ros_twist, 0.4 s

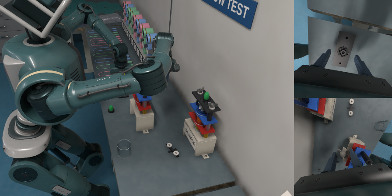R 471 -42 207, 0 0 -100, -87 -49 0, 38. L 353 268 45, 0 5 -100, 100 -2 0, 74. Base. Camera 159 -887 790, 23 78 -58, 96 -27 3

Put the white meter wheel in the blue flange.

right_twist: {linear: {x: -0.081, y: 0.117, z: 0.045}, angular: {x: 0.01, y: 0.00, z: 0.02}}
right_gripper: {position: 0.034}
left_twist: {linear: {x: 0.000, y: 0.000, z: 0.000}, angular: {x: 0.00, y: 0.00, z: 0.00}}
left_gripper: {position: 0.074}
cmd_vel: {linear: {x: 0.000, y: 0.000}, angular: {z: 0.000}}
